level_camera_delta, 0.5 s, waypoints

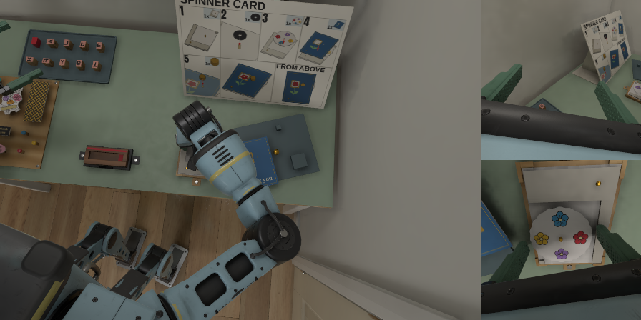R -102 915 242, 1 100 0, -99 1 -10, 101. L -489 672 395, 77 18 61, 55 28 -79, 110. Base. Camera 946, 0 98 21, 100 0 0

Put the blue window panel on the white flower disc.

R508477496500480500509 B500500500
